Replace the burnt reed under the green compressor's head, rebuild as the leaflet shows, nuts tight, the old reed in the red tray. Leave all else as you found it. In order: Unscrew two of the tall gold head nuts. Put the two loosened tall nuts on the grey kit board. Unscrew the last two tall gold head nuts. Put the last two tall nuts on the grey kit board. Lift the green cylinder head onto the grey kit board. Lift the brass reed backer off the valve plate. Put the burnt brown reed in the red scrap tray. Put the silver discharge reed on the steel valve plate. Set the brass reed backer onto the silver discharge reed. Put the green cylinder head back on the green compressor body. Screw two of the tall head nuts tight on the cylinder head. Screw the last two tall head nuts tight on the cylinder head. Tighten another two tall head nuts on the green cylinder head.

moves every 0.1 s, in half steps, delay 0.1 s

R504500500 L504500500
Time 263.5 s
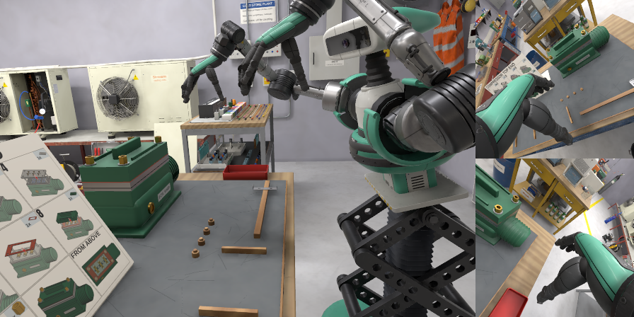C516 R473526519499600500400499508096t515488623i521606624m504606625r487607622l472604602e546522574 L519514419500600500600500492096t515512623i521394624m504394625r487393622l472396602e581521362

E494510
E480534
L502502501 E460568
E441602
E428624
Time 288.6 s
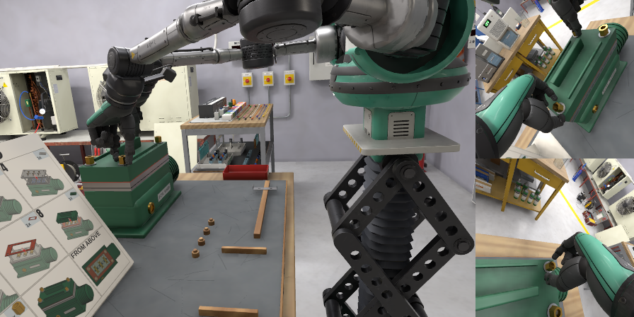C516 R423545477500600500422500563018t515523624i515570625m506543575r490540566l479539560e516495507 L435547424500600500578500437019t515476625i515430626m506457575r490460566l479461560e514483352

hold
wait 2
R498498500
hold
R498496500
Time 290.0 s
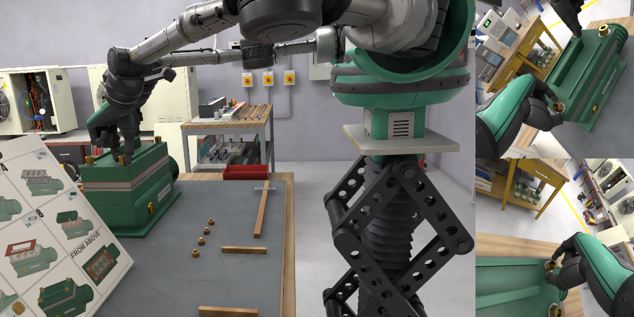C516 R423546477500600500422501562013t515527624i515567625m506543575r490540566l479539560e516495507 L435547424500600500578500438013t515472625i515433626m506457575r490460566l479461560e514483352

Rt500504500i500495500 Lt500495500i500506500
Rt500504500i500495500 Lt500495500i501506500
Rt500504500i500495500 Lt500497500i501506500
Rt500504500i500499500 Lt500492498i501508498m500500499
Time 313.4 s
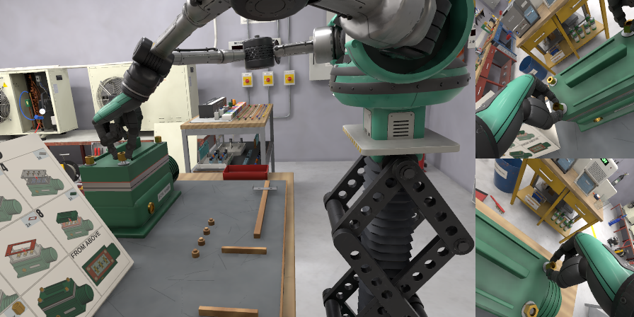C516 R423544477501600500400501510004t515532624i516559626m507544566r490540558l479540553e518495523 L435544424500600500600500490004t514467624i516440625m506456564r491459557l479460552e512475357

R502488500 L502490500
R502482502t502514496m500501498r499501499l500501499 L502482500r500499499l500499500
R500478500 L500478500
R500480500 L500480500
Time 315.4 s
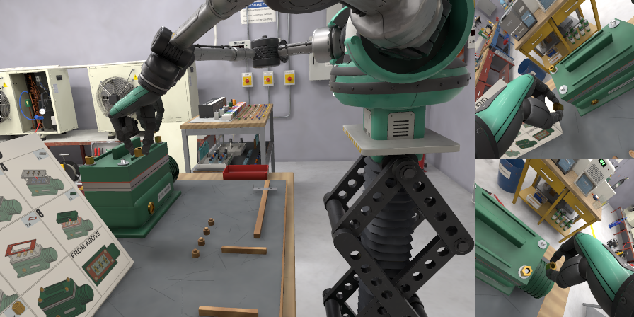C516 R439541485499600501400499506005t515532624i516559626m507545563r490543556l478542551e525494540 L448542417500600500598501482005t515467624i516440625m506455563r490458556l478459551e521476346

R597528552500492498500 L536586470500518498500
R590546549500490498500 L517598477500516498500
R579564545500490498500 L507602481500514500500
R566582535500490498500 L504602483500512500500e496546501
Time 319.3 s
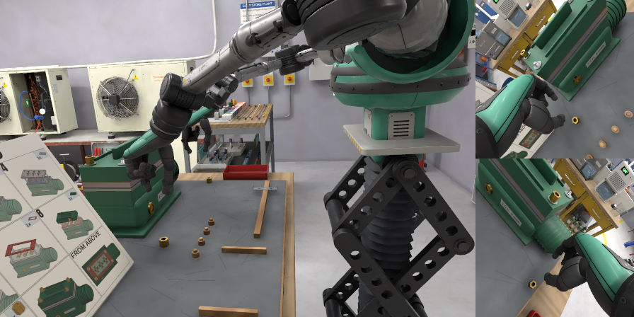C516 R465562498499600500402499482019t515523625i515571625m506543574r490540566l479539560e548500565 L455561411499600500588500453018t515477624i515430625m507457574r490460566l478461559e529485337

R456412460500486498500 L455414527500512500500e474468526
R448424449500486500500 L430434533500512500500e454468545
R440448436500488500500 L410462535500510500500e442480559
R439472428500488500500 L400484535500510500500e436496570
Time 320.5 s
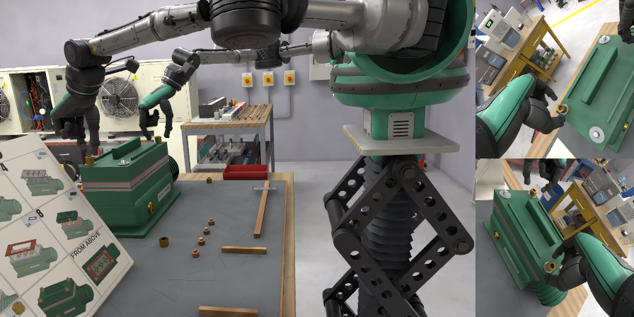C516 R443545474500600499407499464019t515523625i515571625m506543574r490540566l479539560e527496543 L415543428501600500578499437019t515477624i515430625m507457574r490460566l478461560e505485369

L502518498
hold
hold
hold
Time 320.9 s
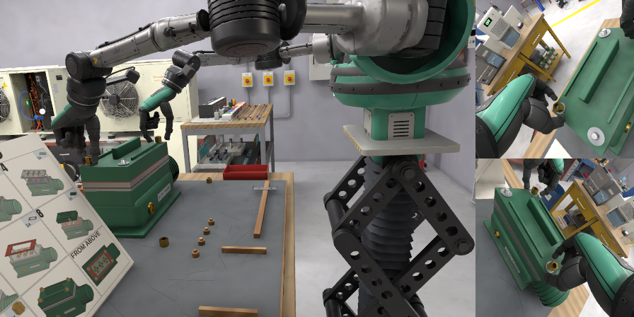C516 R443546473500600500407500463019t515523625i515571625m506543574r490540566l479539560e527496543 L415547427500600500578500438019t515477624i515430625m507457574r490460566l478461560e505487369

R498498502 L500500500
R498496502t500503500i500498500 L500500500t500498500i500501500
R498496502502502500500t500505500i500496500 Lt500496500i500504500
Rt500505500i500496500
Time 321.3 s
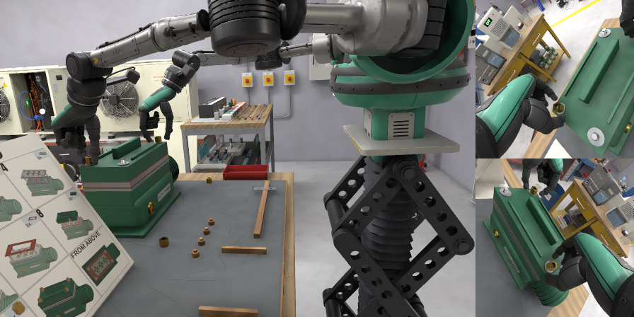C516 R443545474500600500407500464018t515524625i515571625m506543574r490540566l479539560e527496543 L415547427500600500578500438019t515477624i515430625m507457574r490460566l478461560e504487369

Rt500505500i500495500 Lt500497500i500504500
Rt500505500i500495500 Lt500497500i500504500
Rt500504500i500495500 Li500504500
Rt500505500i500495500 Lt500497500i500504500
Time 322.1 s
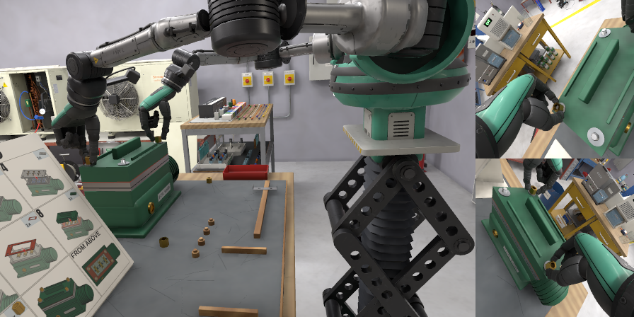C516 R443545474500600500407500464005t515533625i515562626m506543574r490540566l479539560e526496543 L415547428500600500578500438007t516470624i516439625m507457574r490460566l478461560e504487369

Rt504537482i507466481m500500497r500500497l501500497 Lt501487496i502514495m500500499r500500499l501500499
Rt505540478i507463478 Lt503472489i505527487m500500497r500500497l501500497
Rt505540478i507463478m500500497r500500497l501501497 Lt505461480i508536478
Rt505540479m500500497r500500497 Lt505462481m500500497r500500497l501500497
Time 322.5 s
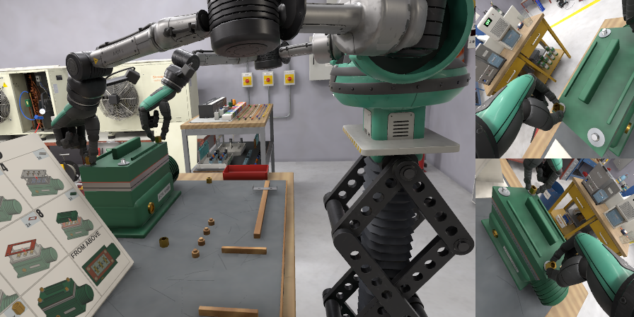C516 R443545474500600500407500464002t515534624i516559625m506543571r490540563l479539557e526496543 L415547428500600500578500438004t515468624i516442625m507457573r490460565l479461559e504487369

Rm500500497l500500498 Lt505462481i507536479m500500497r500500497l501500497
R500498500500496500500m500500497r500500497l500500498 L500498500500496500500m500500497
R500498500500484500500 L502498500500484500500m500500497r500500497l500500498
R500498500498470500500m500500497r500501497l500501498e503502504 L502500500500468500500m500500497r499500497l500500498
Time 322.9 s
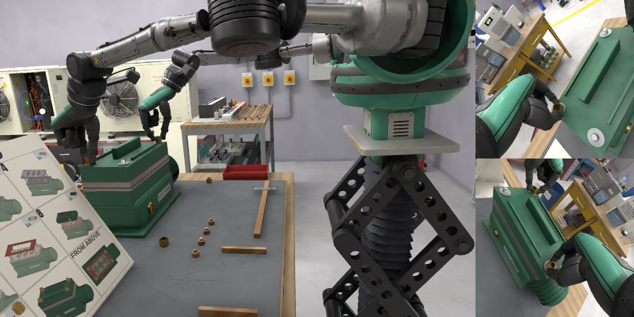C516 R443545474500600501407500464002t515534624i516559625m506544568r490540560l479540554e526496543 L415547427500600500579500438003t515467624i516442625m507456569r491460561l480461555e505487369

R502498500498460500500 L500500500500460500500
R500498500500458500500t506540478m500500497l500501498 L500500500500458500500m500500497r500499498l500499498
R500498500500458500500r499501499e497506494 L500500500500460500500e500470512
R500498500500460500500 L500500500500460500500t508462480m500500497
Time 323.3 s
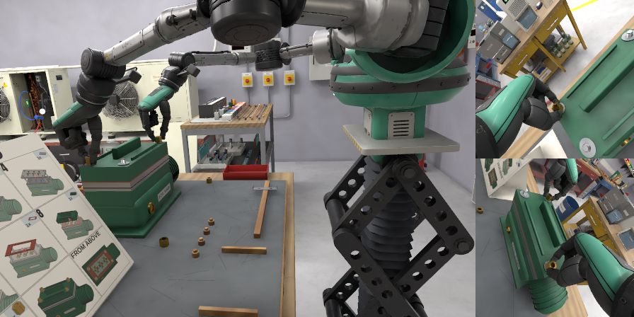C516 R443545474500600500421500439002t515535624i516560625m506544565r490541557l478541552e527497543 L415547428500600500593500463003t513467623i517442625m507456566r490460558l479460552e505482369

R500498500500460500500m500501499r500501499l500501499 L500500500498458500500t509462480m500499498r499499499l500499499
R502498498500462500500 L500500500500460500500
R502498498500474500500 L500500500500474500500
Rt506539479r499501499 Lt510462481m500499499r500499499l500499499
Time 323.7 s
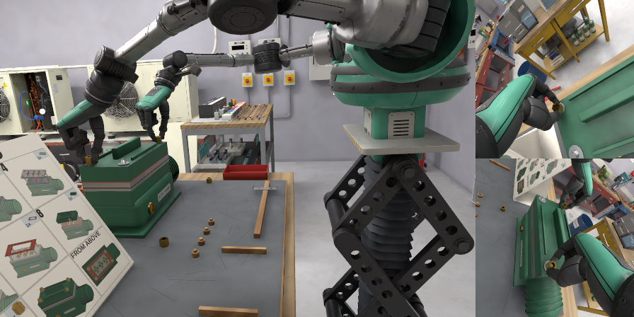C516 R443545474499600500439500420002t515535624i516560625m506545563r490542556l478542551e526499541 L415547428500600500599500489003t512467623i517442625m507455563r490459557l478459551e504478373

hold
hold
Rt503522492i504480492 Lt505479493i503519492
R500498500t500501500i500500501r501500500 Lt499500500i500501500m500501501r500501500l500501501
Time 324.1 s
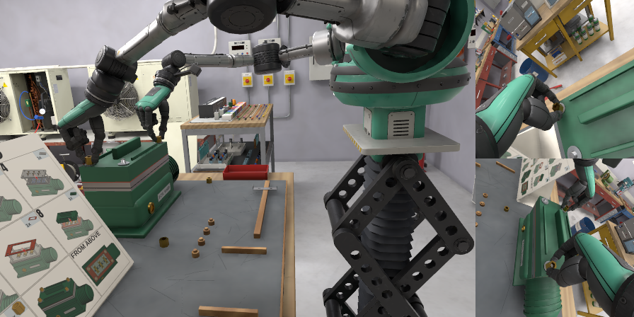C516 R443545474500600500441500419003t515535624i516560625m506545563r489543556l478542551e526499541 L415547428500600500600500491004t513467624i517442625m507455562r490458556l478458551e504477373

Rt500499500i499501500 Lt499501500i499499500
Rt501499500i497501500 Lt500501500i499498500
Rt501499499i499501499 Lt500501499i499498499
Rt501498499i499502499 Lt501502499i500498499
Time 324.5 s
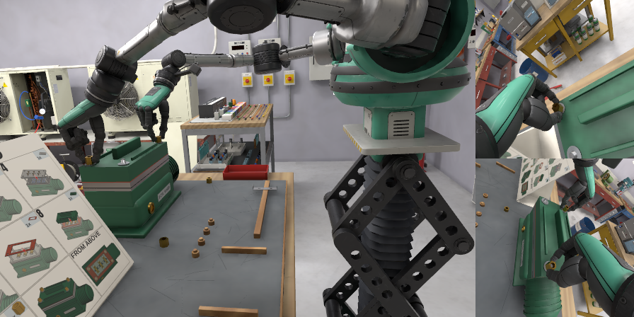C516 R443545474500600500441500419006t514532625i516562626m506545563r491542556l478542551e526499540 L415547428500600500600500491007t512470624i516440625m507455563r490459556l478459551e504477373

Rt501494499i499506499m500500502r500499504l500498503 Lt501504500i499495500m500501503r500500503l501501502
Rt501494500m500499507l500499503 Lt502503501i499495501m500501507r500501504l501502503
Rt500497500i499503500m500500505r500498507l501498506 Lt502502501r500501507l501501505
Rt500500501i500500501m500500503l500500504
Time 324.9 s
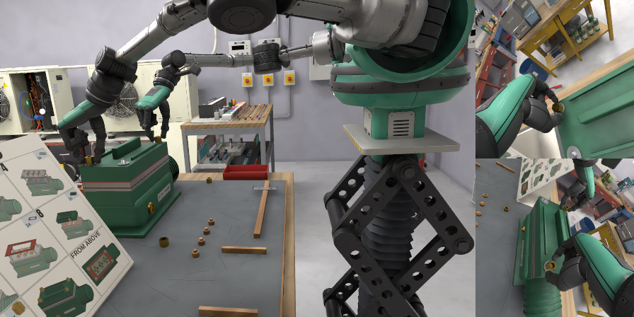C516 R443545474500600500441500419013t515527624i515567625m506544566r491541559l478541553e526499540 L415547428500600500600500491012t513473624i516435625m507457566r490460559l478460553e504477373

R505498503m500499504r499500504l500500503 L506498499m499500502l500500502
R510498511r499500502l500500502 L516496498m499500502r500500502l500500502
R518498512m500499504r500500502 L519494489m500500502r500500502
R529498502r500500502 L517496477m500500502
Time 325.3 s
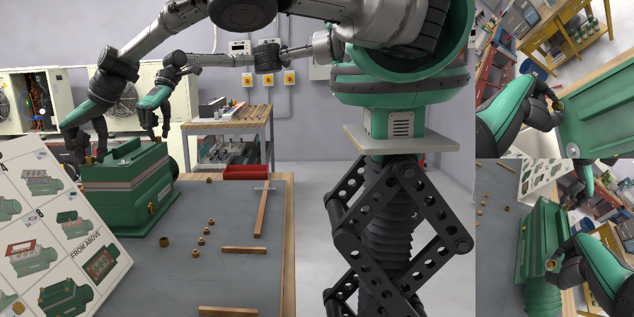C516 R443545475500600500441500419013t515527625i515567626m506543571r490541564l478540557e526499542 L416547428500600500600500491013t514473624i515434626m506457571r490460564l478461557e505477372

R520498483i500497499m500501502l500500501 L496498474m500500502l500500502
R494498462i500494499r500500501 L465500485i500504499m500500502
R473498466i500496499 L457498508r500500501
R469500494i500499500l501499501 L477502526
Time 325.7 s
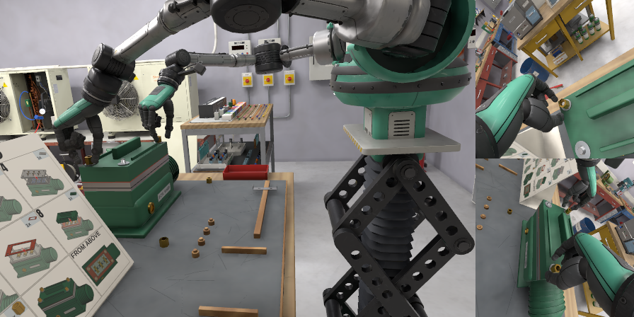C516 R445544471499600500441500419013t515527625i515566626m506543574r490540566l478540559e526499542 L413546424500600500600500491013t514473624i515434626m506457574r490460565l478461559e505477370

R470500519 L499502535l501500500e494494525
R469498523 L502498540
R478498530t494503499 L511496535t506496500
R502500542t493507498 L535500517t507493500
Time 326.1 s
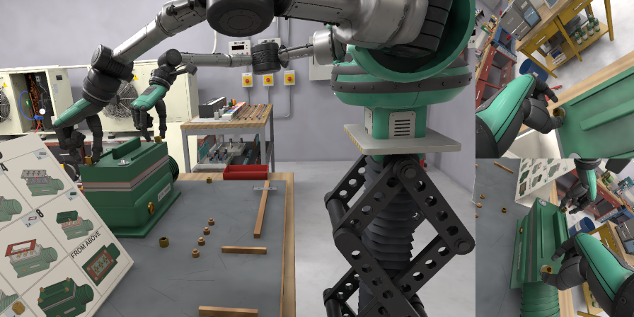C516 R440544473500600500441500419018t518522626i515566626m506544574r490540566l479539560e524499537 L413546430500600500600500491018t511478625i515434625m506457574r490460566l479461560e503478377

R523502535e523498543 L539502492
R531500504t500501500e517494532 L521498475t500499500
R533496479 L503496465
R537498476 L502498459t498501500
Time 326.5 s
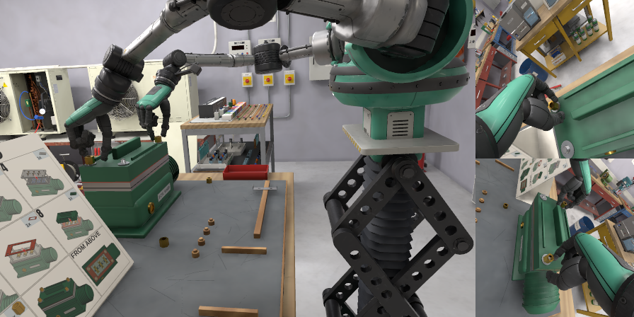C516 R443545478499600500441500419013t514528624i514569626m506544574r490540566l479539560e527499543 L418546429500600500600500490012t516472624i516433626m506457574r490460566l479461560e505476372

R524500472t501499500 L491500465t499501500
R496500460i501493498 L465498483e491508522
R475498465i501494499 L459496510
R469500496i500499500 L479500525
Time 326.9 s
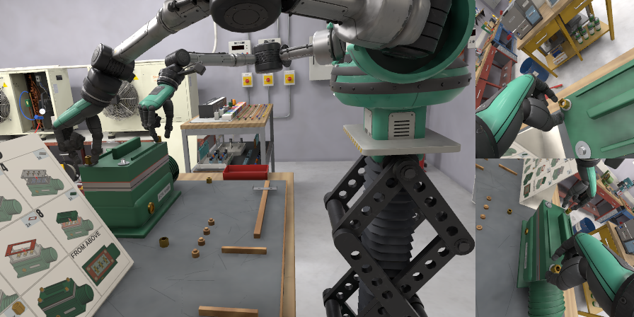C516 R446544472499600500441500419013t515527624i515567625m506544574r490540566l479539560e526499542 L415546424500600500600500491013t515472624i515434625m506457574r490460566l479461560e505477371

R469500521 L499502535
R467498521 L500498540
R480498527t495504500i500501500 L511498537
R506500542t495507499 L535500519t507494499
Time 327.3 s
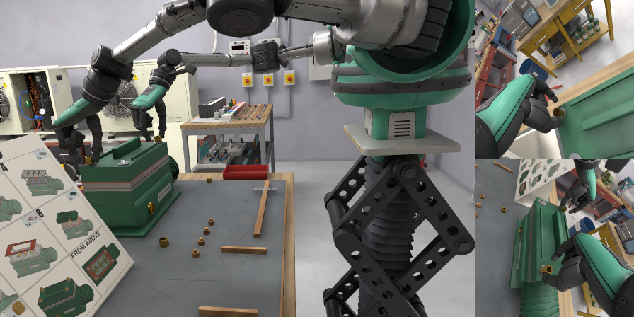C516 R439544473500600501441500419018t517522625i515566625m506544574r490540566l479539560e524499537 L413546430500600500600500491018t511478625i515434625m506457574r490460566l479461560e503478376

R526502537 L542502494t504495499
R531500506t500501500 L521498475t501499500
R531498479 L503496465t499500500e509492480
R535500475t501499500e508494515 L500498460
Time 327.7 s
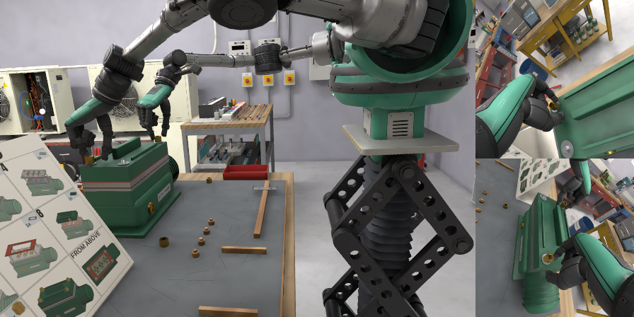C516 R443544478499600500441500419014t514528624i514570626m506544574r490540566l479539560e527500543 L417546429500600500600500490012t516472624i516433626m506457574r490460566l479461560e505476372

R524500470i501493499 L491500465
R496496460i501492499 L467498483
R475498465 L461496508
R469500494i500499500 L479500525
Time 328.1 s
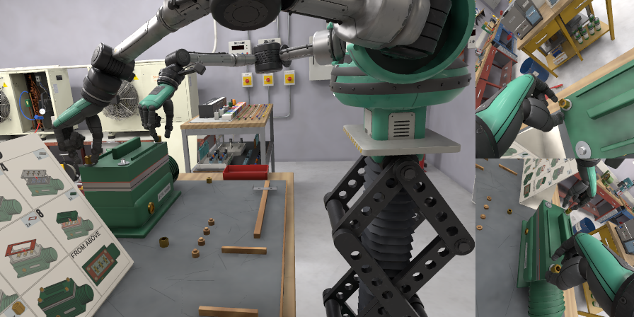C516 R445544471499600500441500419012t515527624i515566625m506544574r490540566l479539560e526499542 L413546424500600500600500491012t515472624i515434625m506457574r490460566l479461560e505476371

R469500521i500501500 L497502535
R467498523 L500500540
R478498529t494503500 L511500537
R504500542t493506499 L535500521t507494500
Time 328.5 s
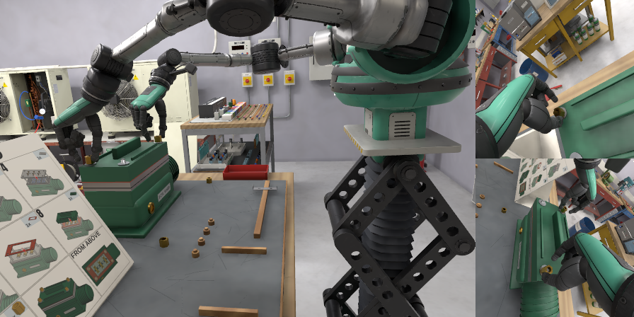C516 R440544473500600501441500419018t518522625i515566625m506544574r490540566l479539560e524499537 L413546430500600500600500491018t511478625i515434625m506457574r490460566l479461560e503478376

R523502535t496506499 L540500494
R531500506t500501500 L521498475t501499500e512484472
R533498479 L503496465t499500500
R537498476t502499500i500499500 L502498459
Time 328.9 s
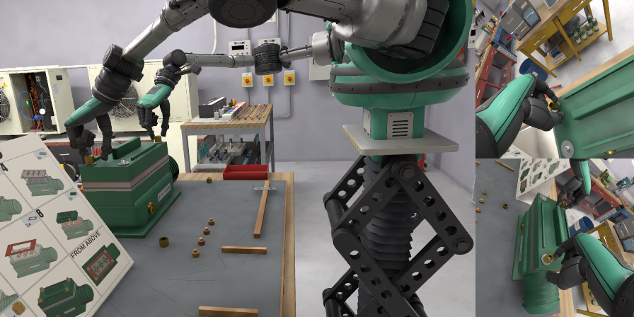C516 R443544478499600500441500419013t514528624i514569626m506544574r490540566l479539560e527500543 L417546429500600500600500490012t516472624i516433626m506457574r490460566l479461560e505475372

R524502470i501494499 L491502465t499501500
R496498460i501492499e482496472 L467500483
R473498468e474492459 L459498508
R467498497i500499500 L477500526
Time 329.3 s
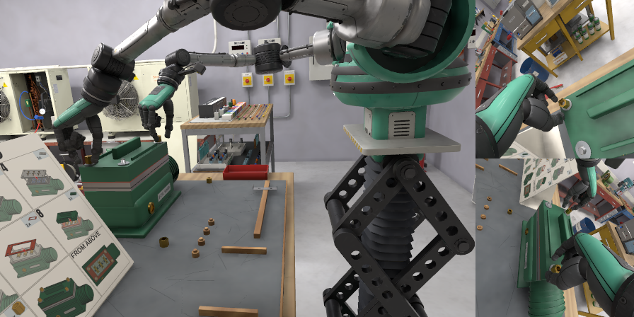C516 R445544471499600500441500419012t515527624i515566625m506544574r490540566l479539560e526500542 L413546424500600500600500491013t515473624i515434625m506457574r490460566l479461560e505476371

R469502521i500501500 L497502535
R467498521 L502496540
R480498527t494503499 L513498536t506497500
R506500540t494507499 L535498519t507494500e508476487
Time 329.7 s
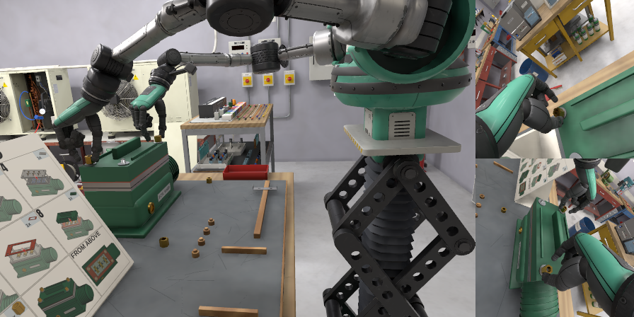C516 R439544473500600500441500419018t518522625i515566625m506544574r490540566l479539560e524499537 L413546430500600500600500491018t512478625i515434625m506457574r490460566l479461560e503478376

R525502535 L540500494t503495500
R531498506t500501500 L521498475t500499500
R532496481 L505500465t499500500
R535498477 L502500459
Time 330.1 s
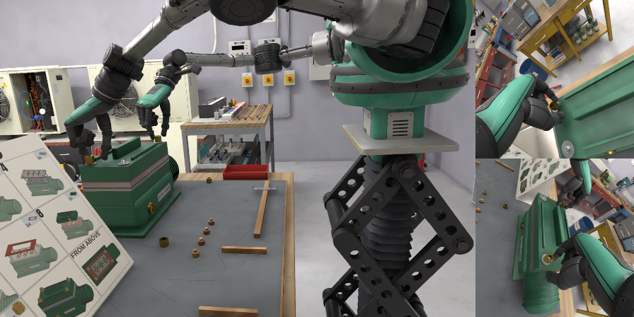C516 R443544478499600500441500419014t514528624i514570626m506544574r490540566l479539560e527499543 L417546429499600500600501490012t516472625i516433626m506457574r490460566l479461560e505474373

R524500470i501494499 L491500465t499501500
R498500458i501492499 L465498483
R480498459 L456496500
Ri500499500 L470500504
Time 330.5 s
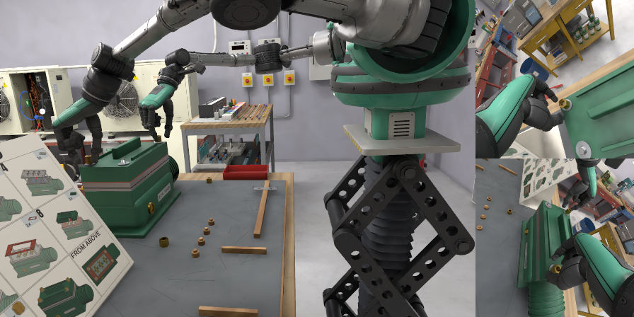C516 R445544470500600500441500419012t514528624i515566625m506544574r490540566l479539560e526499542 L413545424500600500600500491013t515473625i515434625m506457574r490460566l479461560e505476371

R492500497
Ri500501500
R502498500
Lt501499500
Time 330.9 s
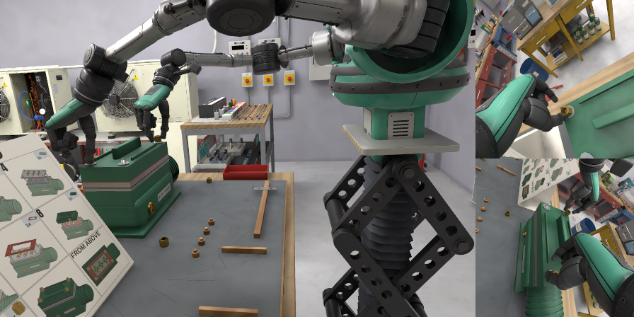C516 R444544469500600500441500419013t515527624i515566625m506544574r490540566l479539560e525499539 L411546424500600500600500491014t515474625i515434625m506457574r490460566l479461560e504478374

hold
L498500500
L498498500
hold
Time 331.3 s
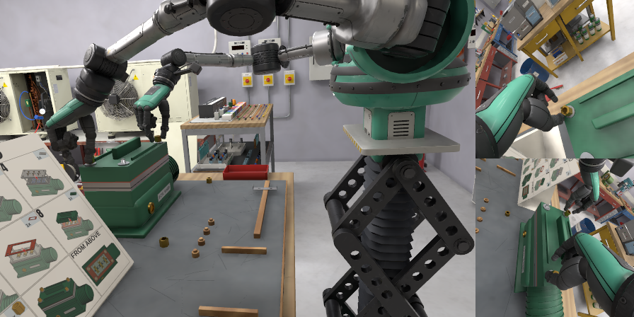C516 R444544469500600500441500419013t515527624i515566625m506544574r490540566l479539560e525499539 L411546424500600500600500491014t515474625i515434625m506457574r490460566l479461560e504478374

hold
Lt501498499
R498500502 L501500504
R492500513 L506500515
R481498523 L510500529
R471498524 L506498538t502498500
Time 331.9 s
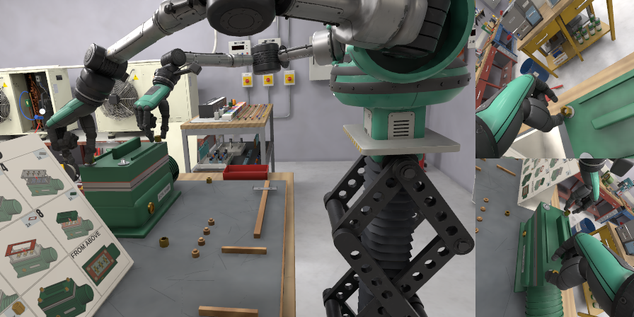C516 R444544469500600500441500419013t515527624i515566625m506544574r490540566l479539560e525500539 L411546424500600500600500491013t514474624i515434625m506457574r490460566l479461560e504478374

R469498523 L502498542
R489500536t494505499e503494510 L523500531t507495500e503482504
R514502542t495507499e520496538 L542502508t507492499
R530500522t499503499e522498539 L534500483t502497500
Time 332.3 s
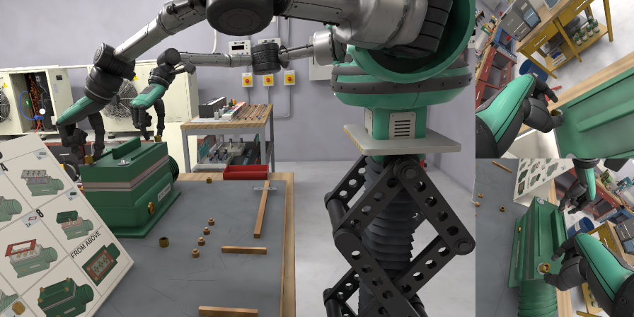C516 R439544475500600500441500419014t515526625i515566625m506544574r490540566l479539560e524499538 L414545431500600500600500490014t515474624i515434625m506457574r490460566l479461560e503477377

R535498489t501500500e511500521 L511498468t499501500
R533498475 L500496462
R534500473 L498498460t498502500
R511500466i501492499 L478500473
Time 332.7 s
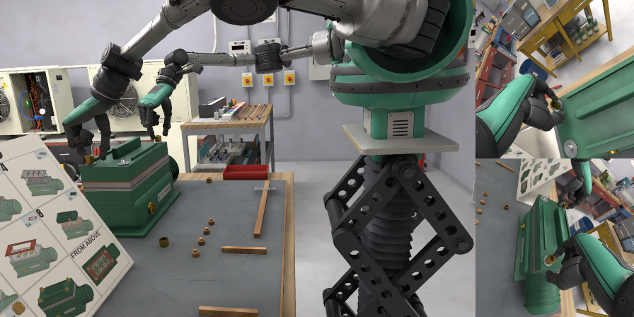C516 R444544477499600500441500419015t515528624i514573626m506544574r490540566l479539560e527499544 L417545427500600500600500490013t516472624i515431626m506457574r490460566l479461560e505474371

R484498460i501492499 L459498496
R469498478i500498500 L466498519
R469500511 L491500532
R469500523 L501500536
